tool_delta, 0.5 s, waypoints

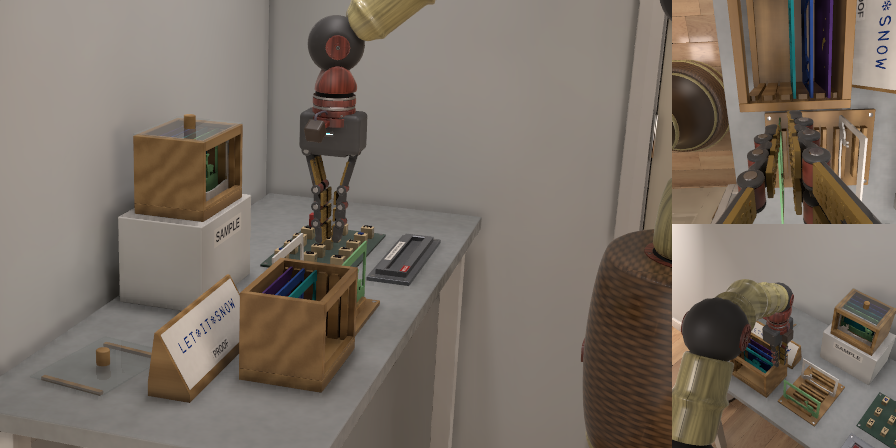R 8 479 1598, 0 100 0, -96 0 29, 8. Base. Camera 663, 1 28 96, 100 -3 0

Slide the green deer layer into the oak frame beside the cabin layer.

R411489516499499501502
